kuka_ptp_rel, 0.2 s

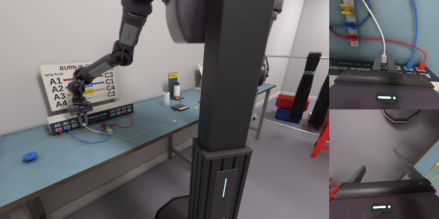R joints -6 -5 36 99 -3 -91 -9, 348 -423 895, 0 0 -100, 42 91 0, 110. L joints 41 12 81 42 59 -44 -99, 373 567 817, 0 0 -100, -48 87 0, 15. Torso joints 916. Base. Camera -533 278 1230, 91 -18 -37, -20 -98 -1

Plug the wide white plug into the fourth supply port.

L: PTP_REL {A1 0.54, A2 1.74, A3 -0.22, A4 -3.33, A5 -0.93, A6 0.88, A7 1.73}
L: GRIP(0.0)
